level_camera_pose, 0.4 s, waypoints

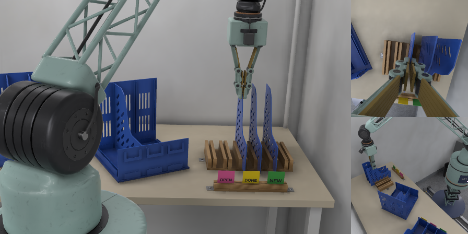R 236 459 1601, 0 100 0, 100 0 2, 2. Base. Camera 693, 1 33 94, 100 -3 0
R559615650500600500600500502002 B500500500

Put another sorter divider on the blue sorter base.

R557596650500600500600500502000
